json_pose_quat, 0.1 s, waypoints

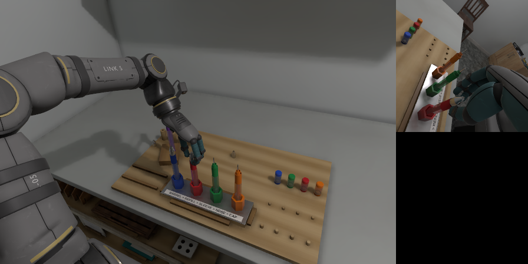R 400 37 955, 0 0 -100, -40 -92 0, 18, tips 11 24 104, 21 55 105, 4 55 105. Base. Camera 23 -215 1354, 69 42 -59, 46 -89 -9
{"arm": {"position": [0.400, 0.037, 0.955], "rotation": [0.000, -0.979, 0.202, 0.001], "gripper": 0.018, "thumb": [0.011, 0.024, 0.104], "index": [0.021, 0.055, 0.105], "middle": [0.004, 0.055, 0.105]}, "base": [0.000, 0.000, 0.000]}

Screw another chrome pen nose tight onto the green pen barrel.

{"arm": {"position": [0.399, 0.036, 0.956], "rotation": [0.002, -0.980, 0.199, 0.004], "gripper": 0.024, "thumb": [0.012, 0.021, 0.105], "index": [0.020, 0.057, 0.105], "middle": [0.005, 0.057, 0.106]}, "base": [0.000, 0.001, 0.000]}
